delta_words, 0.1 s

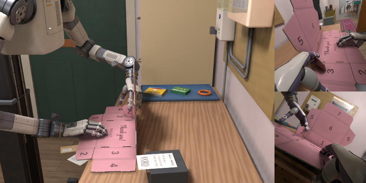R -187 581 1059, 66 73 17, 74 -67 -2, 78, tips 16 5 126, 21 96 125, 4 99 125, -13 102 122, -28 94 108. L -68 514 1246, -34 91 -24, -44 8 90, 96, tips 15 12 123, 26 -115 120, 1 -102 124, -13 -107 122, -28 -104 102. Base. Camera 1331, -1 34 94, 100 2 0

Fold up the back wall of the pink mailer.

R right 2 down 4 near 1 tipleft 1 close 3t500500500i500497500m500497500r501499499l500501500 L left 3 down 3 near 2 tipnear 2 ccw 3 tipleft 7 close 1t500500500i480525505m525466486r500500500 B500500500
